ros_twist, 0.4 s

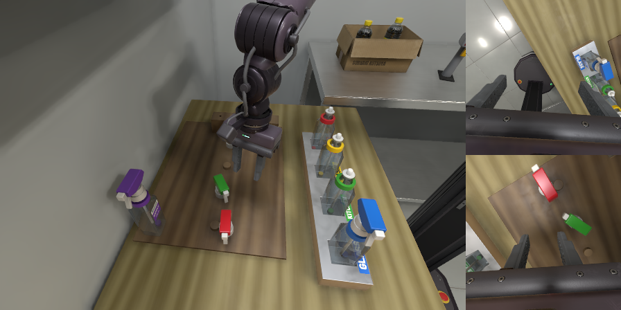R 446 -501 164, 13 3 -99, 21 -98 0, 42. L 441 -51 385, 0 0 -100, 0 -100 0, 110. Base. Camera 723 -284 562, -52 -49 -70, -67 74 -2

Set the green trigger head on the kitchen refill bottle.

right_twist: {linear: {x: 0.010, y: -0.115, z: -0.072}, angular: {x: 0.03, y: -0.06, z: 1.48}}
right_gripper: {position: 0.042}
left_twist: {linear: {x: 0.000, y: 0.000, z: 0.000}, angular: {x: 0.00, y: 0.00, z: 0.00}}
left_gripper: {position: 0.110}
cmd_vel: {linear: {x: 0.000, y: 0.000}, angular: {z: 0.000}}
